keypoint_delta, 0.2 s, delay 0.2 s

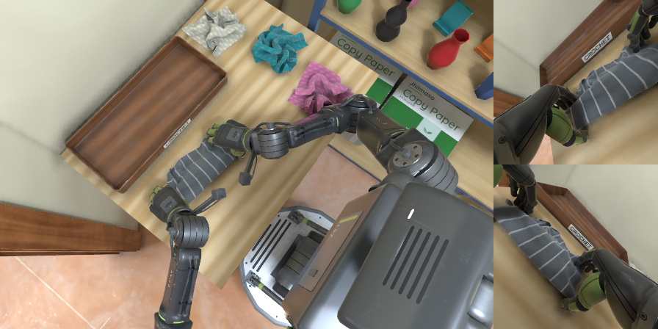R -49 915 283, -8 100 4, -89 -9 45, 73, tips 15 3 125, 21 91 126, 4 91 125, -13 90 122, -27 91 108. L -181 916 129, -3 100 2, 71 3 -70, 59, tips 15 -10 125, 21 -84 125, 4 -84 125, -12 -84 122, -27 -86 109. Base. Camera 933, 1 97 25, 100 -1 0

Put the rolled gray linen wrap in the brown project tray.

R499500499494499504508501498t500504500i500497500m500497500r500493500l500494501 L500500500497500503503500497t500497500i500503500m500502500r500504500l499505500 B500500500
